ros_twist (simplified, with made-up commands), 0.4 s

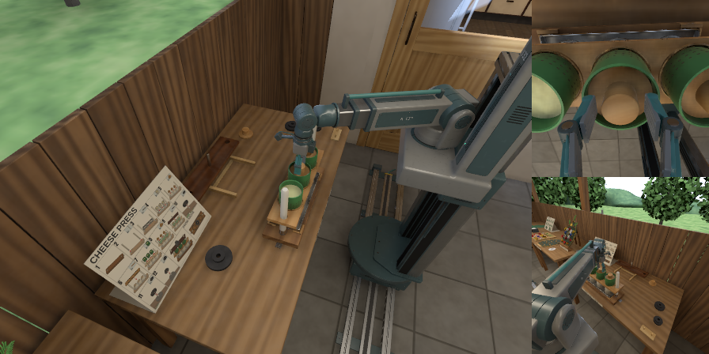R 507 260 228, 0 0 -100, -1 -100 0, 54. Base. Camera 339 1064 1030, 25 -64 -73, -94 -35 -1

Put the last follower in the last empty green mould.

twist: {linear: {x: 0.002, y: -0.001, z: 0.042}, angular: {x: 0.00, y: 0.00, z: 0.00}}
gripper: {position: 0.054}
cmd_vel: {linear: {x: 0.000, y: 0.000}, angular: {z: 0.000}}
